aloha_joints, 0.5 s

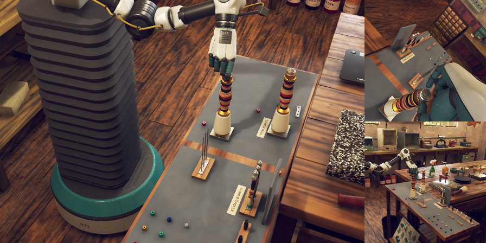R joints 52 -8 63 -44 -106 70, 597 -263 1100, 0 0 -100, 18 -98 0, 18, tips 17 24 107, 17 70 108, 6 45 68, -10 42 60, -22 41 54. Torso joints 451. Base. Camera 778 -1330 1895, -21 71 -67, 96 29 1
[0.903, -0.139, 1.095, -0.764, -1.843, 1.220, 0.19, 0.017, 0.024, 0.107, 0.017, 0.070, 0.108, 0.006, 0.045, 0.068, -0.010, 0.042, 0.060, -0.022, 0.041, 0.054, 0.451, 0.000, 0.000, 0.000]

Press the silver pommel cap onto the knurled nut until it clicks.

[0.930, -0.140, 1.101, -0.769, -1.870, 1.198, 0.09, 0.017, 0.029, 0.107, 0.018, 0.061, 0.108, 0.006, 0.044, 0.074, -0.010, 0.040, 0.066, -0.021, 0.039, 0.059, 0.451, 0.000, 0.000, 0.000]
